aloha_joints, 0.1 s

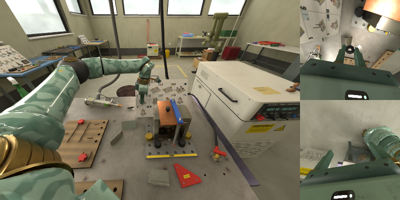R joints 49 120 -53 129 -101 84 -74, 267 -480 252, -1 0 -100, -91 42 1, 110. L joints 110 50 -108 83 -119 110 -57, 534 360 239, -8 11 -99, -80 -60 0, 26. Torso joints 310. Base. Head 33 37. Camera 150 48 610, 67 44 -60, 55 -84 0
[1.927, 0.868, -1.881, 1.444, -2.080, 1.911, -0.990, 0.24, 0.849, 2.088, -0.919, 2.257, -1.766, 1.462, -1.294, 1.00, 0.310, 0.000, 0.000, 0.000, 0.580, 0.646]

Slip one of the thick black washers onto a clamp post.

[1.942, 0.718, -1.842, 1.333, -2.048, 1.941, -0.976, 0.18, 0.849, 2.087, -0.920, 2.256, -1.765, 1.462, -1.296, 1.00, 0.310, 0.000, 0.000, 0.000, 0.580, 0.646]
